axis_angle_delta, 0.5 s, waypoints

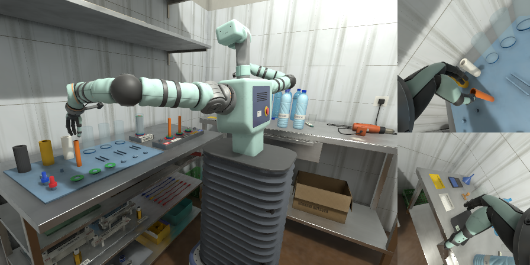R 270 -504 314, 0 -1 -100, 50 -87 1, 81, tips 13 -10 103, 18 89 104, 3 90 105. L 548 530 157, 0 -1 -100, -100 -8 0, 34, tips 13 -16 104, 20 -63 105, 6 -63 105. Base. Camera -337 857 393, 56 -78 -26, -81 -59 3

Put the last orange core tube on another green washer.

right position: 0.0 -0.1 0.0; rotation: 0.73 0.21 0.65 0.3
left position: -0.1 0.4 -0.6; rotation: 0.92 -0.10 0.37 0.3; gripper: 3.4; thumb: 0.0 0.0 0.0; index: 0.0 0.0 0.0; middle: 0.0 0.0 0.0
base: 0.0 0.0 0.0
